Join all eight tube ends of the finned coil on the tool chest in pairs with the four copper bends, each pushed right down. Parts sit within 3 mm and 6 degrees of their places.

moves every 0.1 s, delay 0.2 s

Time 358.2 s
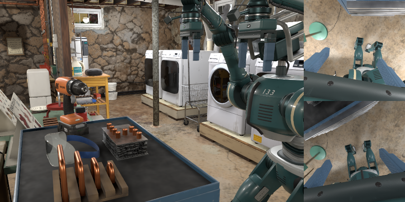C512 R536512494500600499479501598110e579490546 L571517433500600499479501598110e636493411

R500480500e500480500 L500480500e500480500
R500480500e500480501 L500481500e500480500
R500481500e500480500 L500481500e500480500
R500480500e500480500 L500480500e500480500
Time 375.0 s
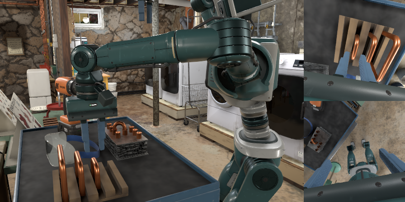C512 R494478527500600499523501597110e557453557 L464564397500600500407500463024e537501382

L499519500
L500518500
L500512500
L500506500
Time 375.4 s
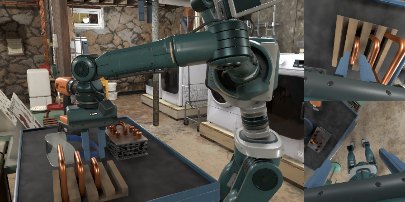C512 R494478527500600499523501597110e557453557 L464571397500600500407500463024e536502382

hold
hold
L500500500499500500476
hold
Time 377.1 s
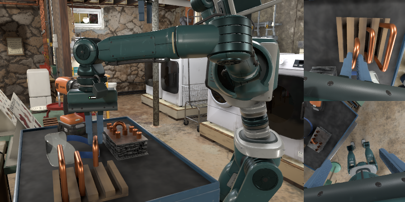C512 R494478527500600499523501597110e557453557 L465558401499600499401499489011e538499382

L506490523500517500500
L506493523500517500500
L507494524500517500500
L507496525500517500500
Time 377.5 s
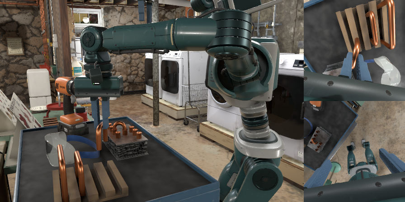C512 R494478527500600499523501597110e557453557 L467552410499600498401499516011e537496383

L507498525500517500500
L507499525500517499500
L506499525501517499500
L506500525501518500500
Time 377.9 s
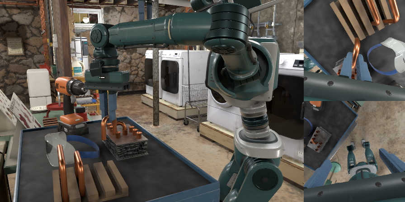C512 R494478527500600499523501597110e557453557 L470551421499600498409500542011e536492385

L507500524500517500500
L507500524500517500500
L507501525500517500500
L506501525500517500500
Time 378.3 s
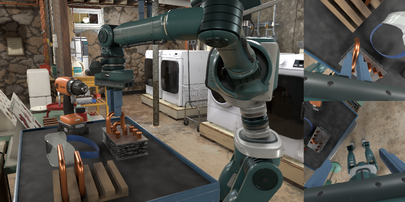C512 R494478527500600499523501597110e557453557 L473551431499600498422500562011e534490388

L506502525500517500500
L507503525500518499500
L506504523500517499500
L504507516501512500500
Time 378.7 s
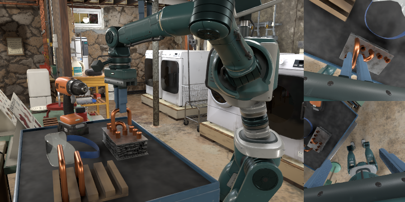C512 R494478527500600499523501597110e557453557 L476552444499600498444501583011e529485393

L502510509501507500500
L501507503500504500500
L500502501
hold
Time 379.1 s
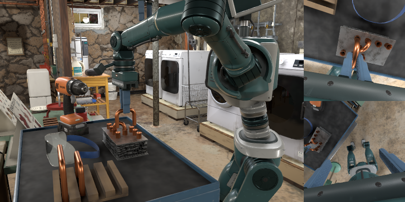C512 R494478527500600499523501597110e557453557 L478555450500600499458501591011e527485395

hold
L500502500500499500500
L501504500
L501507500
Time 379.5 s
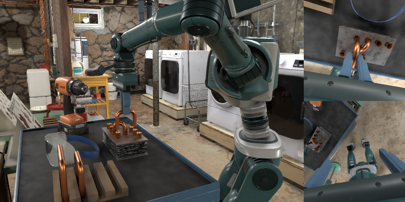C512 R494478527500600499523501597110e557453557 L478555450499600498459501591011e526485395

L500509500
L500510500
L500511500e497506498
L500511500
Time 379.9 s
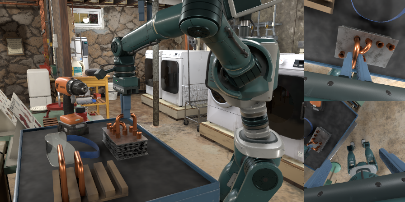C512 R494478527500600499523501597110e557453557 L478559450499600498458501591011e526486395

L500511500
L500507500
hold
hold
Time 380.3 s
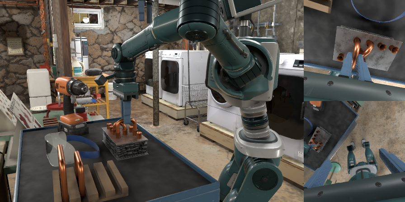C512 R494478527500600499523501597110e557453557 L478562450499600498458501591011e525487395

L500502500
L500501500500500500513
hold
hold
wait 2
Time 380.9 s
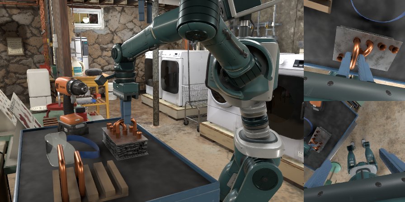C512 R494478527500600499523501597110e557453557 L478563450499600498458501591024e525487395

hold
L500491500500499500500
L499483498500498500500
L496484491500492500500
L494490483501486500500
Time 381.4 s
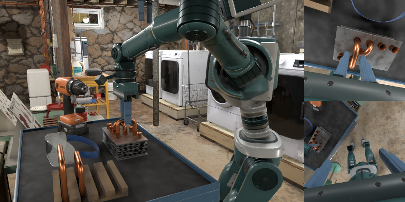C512 R494478527500600499523501597110e557453557 L478560450499600498457501590024e526486395

L491494478501483500500
L490496476500482500500
L490497476500481500500
L490498476500481500500
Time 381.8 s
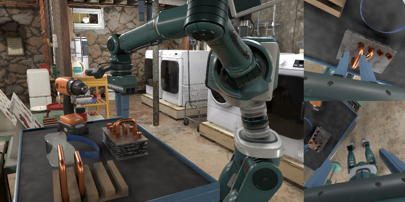C512 R494478527500600499523501597110e557453557 L475556442499600499439500579024e529488391

L490499475500482500500
L490499476499482500500
L490500476500482500500
L490500476500482500500e503508495
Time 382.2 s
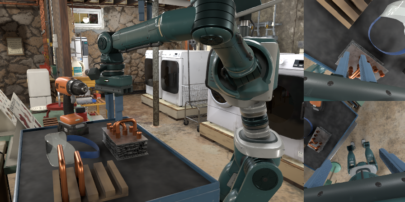C512 R494478527500600499523501597110e557453557 L470555431500600500419500559024e532490389

L490500476500481500500
L490500476500482500500
L489500476500482500500
L490501476500482500500
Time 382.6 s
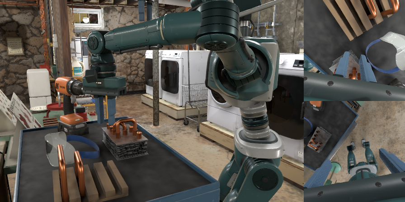C512 R494478527500600499523501597110e556454557 L466555420500600500406500533024e533493387

L490501476500482501500
L490501475499482501500
L490501476500482500500
L489502476500482500500
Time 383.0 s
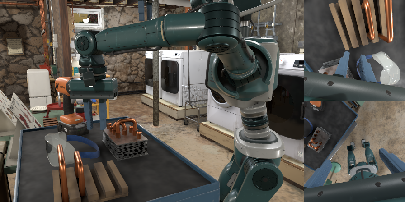C512 R494478527500600499523501597110e556454557 L461555409499600500400499506024e533493386

L489503476500482500500
L490503476500482500500
L492506480500484500500
L494508486499488500500
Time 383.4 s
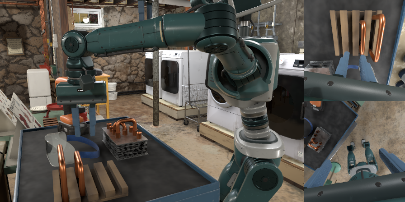C512 R494478527500600499523501597110e556454557 L457556399500600500403500478024e531494388

L497505493499493501500
L499502498500498501500
hold
hold
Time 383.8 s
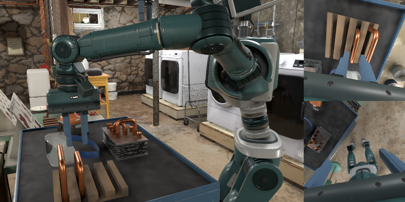C512 R494478527500600499523501597110e556454557 L455559393499600500407499463024e530494388

L500505500
L501511500
L501518499
L500521499
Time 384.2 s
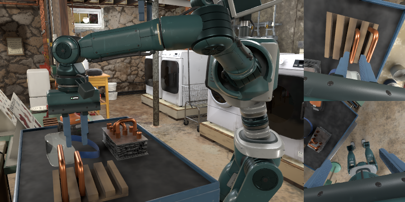C512 R494478527500600499523501597110e556454557 L455560393499600500407499463024e530495388

L500519500
L500514500
hold
hold
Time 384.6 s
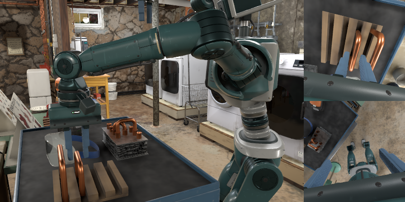C512 R494478527500600499523501597110e556454557 L455569393499600500407499463024e529497388

L500500500500500500476
hold
hold
hold
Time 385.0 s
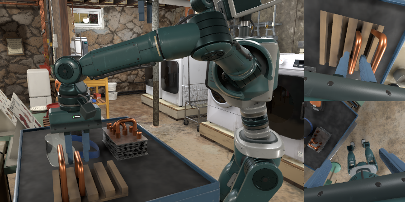C512 R494478527500600499523501597110e556454557 L455570393499600500407499463017e529497388

hold
hold
L500489500
L500477501500499500500
L501465504500495500500e504490501
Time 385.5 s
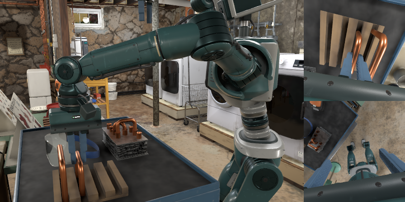C512 R494478527500600499523501597110e556454557 L455569393499600500407500463012e529497388

L502457508500491499500e504487503
L504457517500489499500e504484505
L506462526500489500500e505483505
L508469534500489500500e504483506
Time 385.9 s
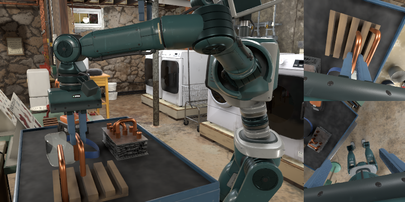C512 R494478527500600499523501597110e556453557 L456553396499600500411500454012e531491389

L509476541500488499500e501482509
L510483547500488499500e499483511
L511489550500488500500
L511494551500487500500
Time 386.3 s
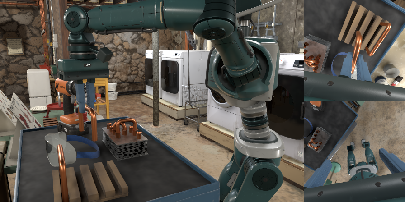C512 R494478527500600499523501597110e557453557 L459540412500600500421499439012e532483392

L511497551501487499500
L511499552501488500500
L511501552500488500500
L512504552500487500500e489486523
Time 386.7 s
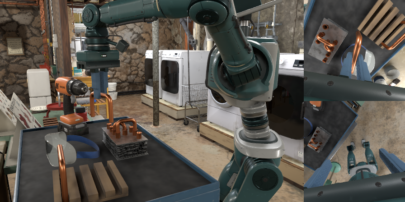C512 R494478527500600499523501597110e557453557 L464538435500600500434500425012e530475400

L511508551501487500500e485497518
L510517545501488500500e480508511
L507524535501490500500e478515507
L504525520501492500500e484513504
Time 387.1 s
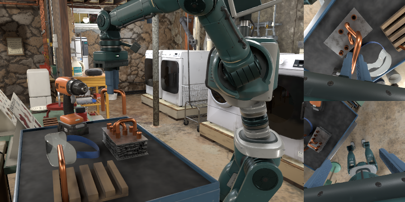C512 R494478527500600499523501597110e557453557 L469541458499600500449499414012e523473408

L502522508500495500500e491509502
L500513502500498500500e496504501
hold
hold
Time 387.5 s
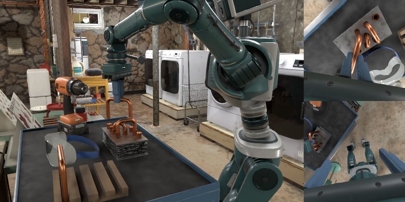C512 R494478527500600499523501597110e557453557 L471551466500600500458500409012e518477410

hold
L501502499
L501504499501500500500
L501506500
L500508500
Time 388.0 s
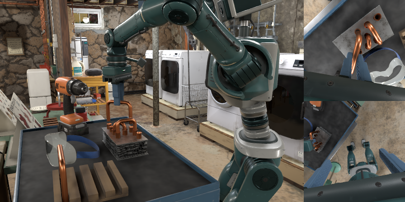C512 R494478527500600499523501597110e557453557 L471552465500600500458500409012e518477409

L500510500
L500511500
L500511500
L500511500
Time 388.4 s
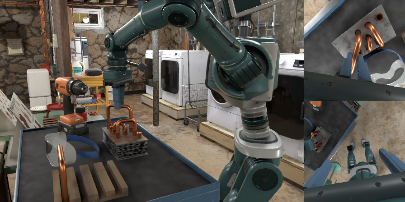C512 R494478527500600499523501597110e557453557 L471556465500600501458501409012e517479410

L500507500
hold
hold
L500502499
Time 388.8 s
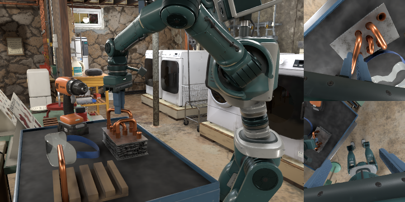C512 R494478527500600499523501597110e557453557 L471559466499600501458501409012e516479410

L500501499500500500513
hold
hold
hold
hold
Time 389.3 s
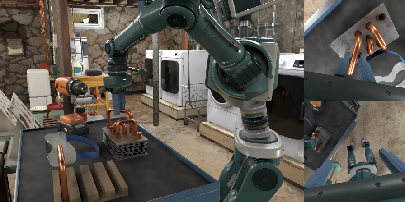C512 R494478527500600499523501597110e557453557 L471559465500600501458501409025e516479410

hold
L500491500
L499482498500501500500
L496482487500504500500
L492485473500508500500
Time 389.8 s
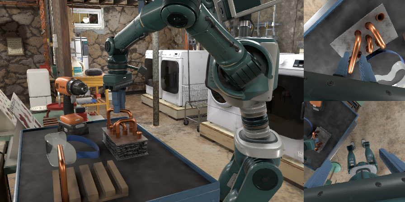C512 R494478527500600499523501597110e557453557 L471555465499600501457501410025e518478409

L487490460500512500500
L484494453500514500500e511517475
L484497450500514500500e510519476
L484498449500514500500e510517480
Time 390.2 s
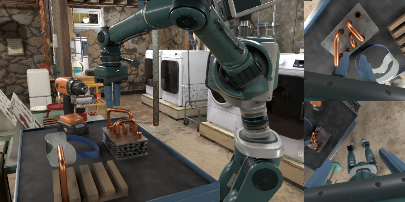C512 R494478527500600499523501597110e557453557 L466550449499600501443500418025e522483400

L483499450499514501500e509514484
L483500450499514501500e506513488
L483501450499514500500e504512491
L483502450499514500500
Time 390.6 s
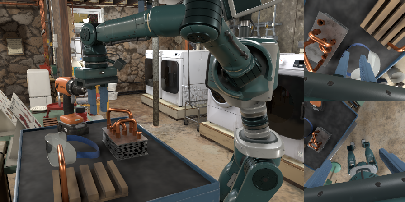C512 R494478527500600499523501597110e557453557 L458549426499600501427500431025e526489393

L483503451500514501500
L484506451500514501500
L484510451499514501500
L485513457499513501500
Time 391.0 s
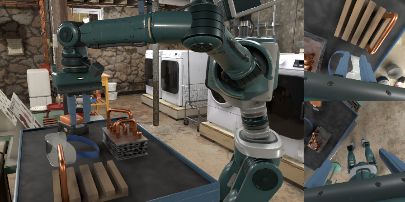C512 R494478527500600499523501597110e557453557 L451551404499600501414500448025e526494391

L489516470499510500500
L494517484499507500500
L497510495
L499503499
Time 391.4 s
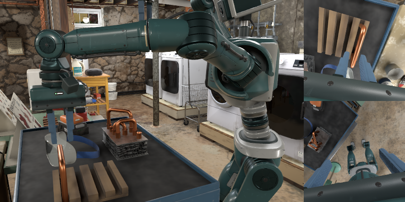C512 R494478527500600499523501597110e557453557 L447557390500600500408500461025e523497392

hold
hold
L499506500
L499512500500501501500
L499515500
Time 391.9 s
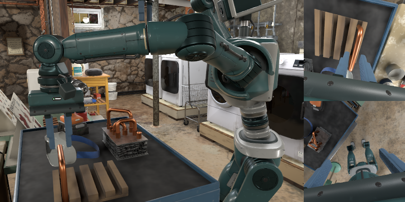C512 R494478527500600499523501597110e557453557 L447559390499600500407499463025e522498392

L500514499500500500500
L500508500
L500502500
hold
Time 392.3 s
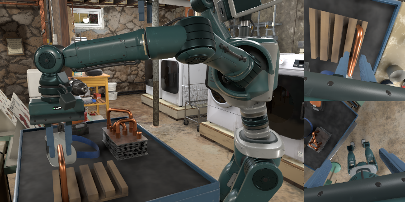C512 R494478527500600499523501597110e556453557 L446565389499600500407499463025e521500392

L500500500500500500476
hold
hold
hold
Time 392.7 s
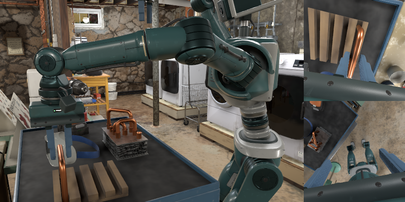C512 R494478527500600499523501597110e556453557 L446565389499600500407499463014e521500392

hold
hold
L500489500
L500478501500499500500
L503468506500496500500e504491500
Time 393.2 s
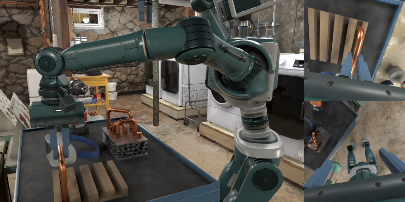C512 R494478527500600499523501597110e556453557 L446564389499600500407499463012e522499392

L506463513500493500500e508490498
L512467524500491500500
L516474534500490499500
L520482540500490499500
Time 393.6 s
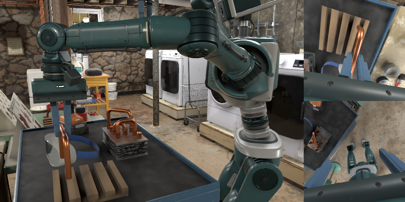C512 R494478527500600499523501597110e556453557 L448550394498600500410498456012e523496392

L522488545500489499500
L523493547500489499500
L522496548500489499500
L522499548501489499500e502494502
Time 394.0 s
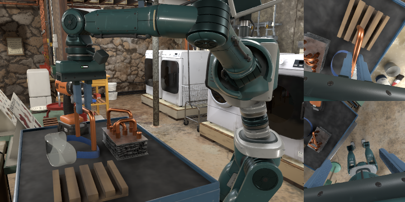C512 R494478527500600499523501597110e557453557 L458543415499600499420498441012e530490390

L523501549501489500500e499494504
L523502548500489500500
L522501547500489500500
L521503545501490499500
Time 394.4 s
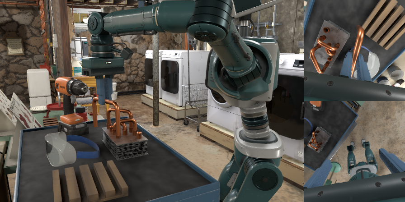C512 R494478527500600499523501597110e556453557 L468543436498600499431498428012e529486393

L518505539501491499500
L512509526501493500500
L506510513
L502507505500499500500
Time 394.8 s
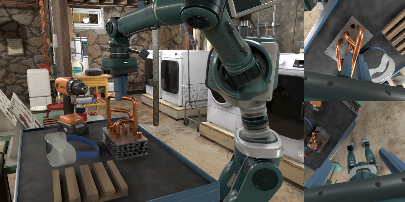C512 R494478527500600499523501597110e557453557 L475545453499600499441499419012e527480398

hold
hold
hold
L500502498
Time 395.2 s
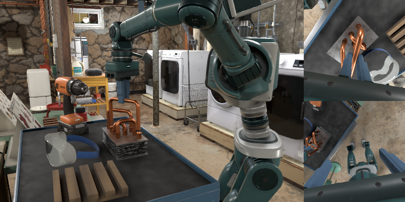C512 R494478527500600499523501597110e557453557 L476547454499600499442499419012e526480399

L501504498501500499500
L501507499
L500508500
L500510500e497506498
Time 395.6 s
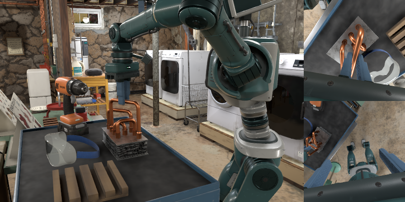C512 R494478527500600499523501597110e557453557 L476549454500600500442500419012e526481398

L500511500
L501512500
L501511500
L500506500
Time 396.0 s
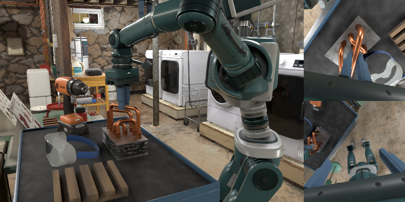C512 R494478527500600499523501597110e557453557 L476554454499600500442500419012e525483398

L500505499
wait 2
L500503499
L500501499500500500512
hold
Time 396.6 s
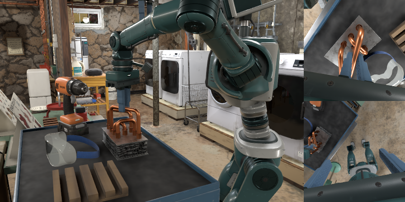C512 R494478527500600499523501597110e557453557 L476554454499600500442500419012e525483398

hold
hold
L500498501
L500492500
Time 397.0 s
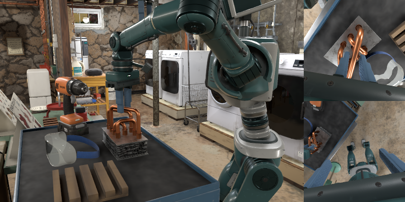C512 R494478527500600499523501597110e557453557 L476554454499600500442500419024e525483398

L500483500
L503471502
L508463504
L516464508
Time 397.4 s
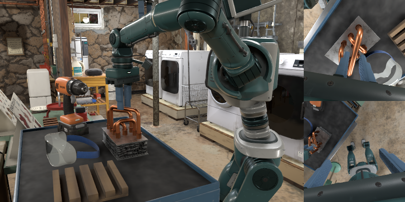C512 R494478527500600499523501597110e556453557 L477549454499600500442500419024e527481398

L522470511
L522481511e507494500
L517491508
L509497504
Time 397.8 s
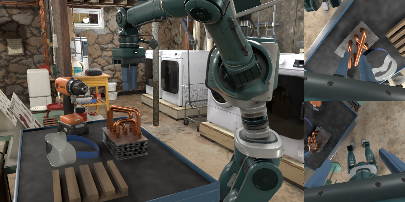C512 R494478527500600499523501597110e556453557 L484534458498600500442499419024e531476398

hold
hold
hold
hold
